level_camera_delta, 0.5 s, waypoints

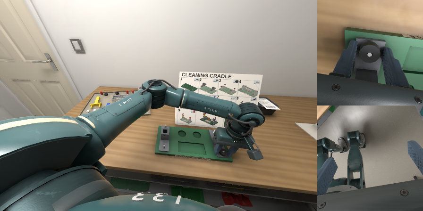R 431 145 -13, 0 100 0, 83 0 -55, 110. L 272 426 237, 0 100 -1, -98 0 21, 39. Base. Head 34 37. Camera 466, 0 60 80, 100 0 0

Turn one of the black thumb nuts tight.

R500500500 L500499500499379501492 B500500500 E499500
